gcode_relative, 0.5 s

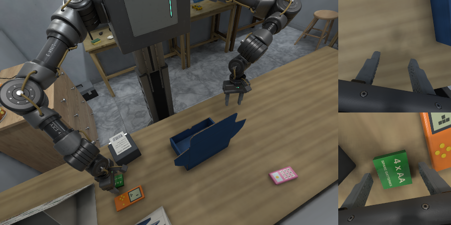R 486 -438 22, 0 0 -100, 99 -17 0, 81. L 442 235 130, 14 -6 -99, -45 -89 -1, 50. Base. Camera 849 -246 762, -62 20 -76, 43 89 -11

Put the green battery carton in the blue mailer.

T1 G91 G1 X0.1 Y-0.2 Z-5.8 A0.0 B0.0 C0.0 S41.3
